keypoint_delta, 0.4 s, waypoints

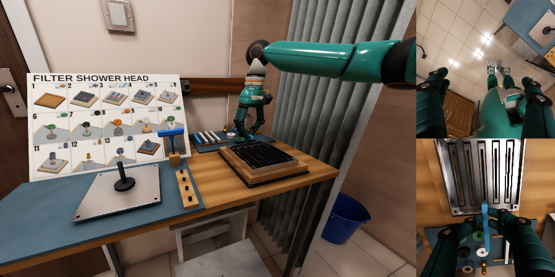R 135 169 473, -4 100 -5, -95 -5 -32, 6, tips 0 -12 146, 12 11 147, -12 11 147. L -298 -138 -91, 0 100 0, 62 0 78, 126, tips 0 75 145, 12 -74 147, -12 -74 147. Base. Head -52 22. Camera 250, 0 37 93, 100 0 0

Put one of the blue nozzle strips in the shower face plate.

R547494432499499490510500493t500508497i500495498m500495498 L500500500500499501500499501 B500500500
